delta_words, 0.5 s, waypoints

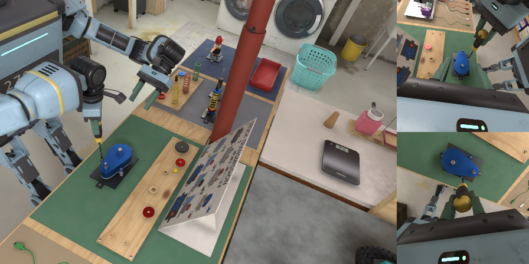R -226 663 617, 0 100 -1, 21 -1 -98, 32. L -100 615 708, -43 61 -67, -84 0 54, 55. Base. Camera 884, 12 71 69, 99 -16 0

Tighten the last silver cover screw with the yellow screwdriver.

R right 1 near 2 tipnear 1 ccw 61 tipleft 1 close 32 L right 0 tipaway 0 B500500500
